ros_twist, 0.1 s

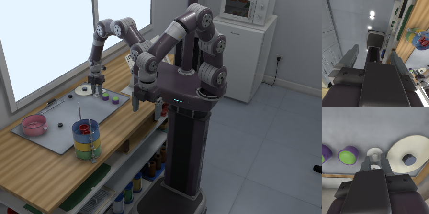R -31 -597 28, 1 0 -100, 28 -96 0, 32. L 409 57 387, 0 0 -100, 0 -100 0, 94. Base. Camera 1352 652 1174, -72 -41 -56, -51 86 4

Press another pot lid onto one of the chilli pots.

right_twist: {linear: {x: 0.000, y: 0.002, z: -0.009}, angular: {x: 0.00, y: 0.00, z: 0.00}}
right_gripper: {position: 0.032}
left_twist: {linear: {x: 0.000, y: 0.000, z: 0.000}, angular: {x: 0.00, y: 0.00, z: 0.00}}
left_gripper: {position: 0.094}
cmd_vel: {linear: {x: 0.000, y: 0.000}, angular: {z: 0.00}}
